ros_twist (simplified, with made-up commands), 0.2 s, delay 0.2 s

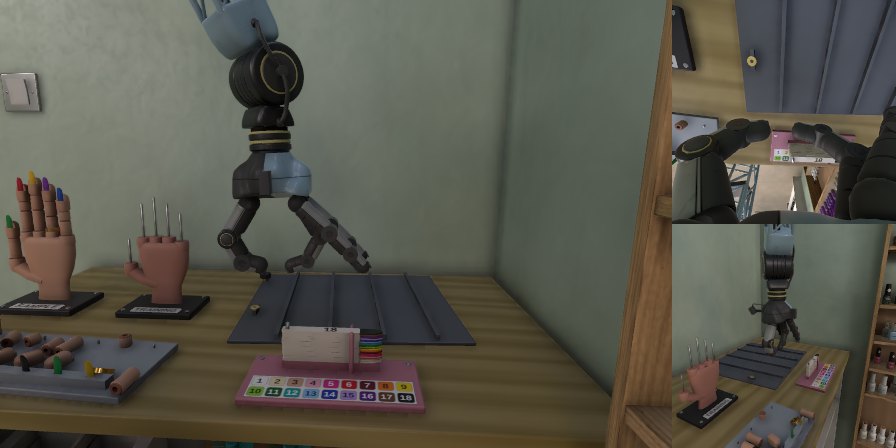R 458 -419 106, -2 -4 -100, -20 -98 4, 25, tips 0 -29 158, 30 125 157, 0 20 160, -30 125 157. Base. Camera -134 -397 284, 97 -18 -18, -18 -98 0

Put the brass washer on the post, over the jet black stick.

twist: {linear: {x: 0.060, y: 0.025, z: -0.021}, angular: {x: -0.02, y: 0.01, z: 0.01}}
gripper: {position: 0.018}
thumb: {thumb_x: 0.000, thumb_y: 0.005, thumb_z: 0.000}
index: {index_x: 0.000, index_y: 0.000, index_z: 0.000}
middle: {middle_x: 0.000, middle_y: -0.005, middle_z: -0.003}
ring: {ring_x: 0.000, ring_y: 0.000, ring_z: 0.000}
cmd_vel: {linear: {x: 0.000, y: 0.000}, angular: {z: 0.00}}
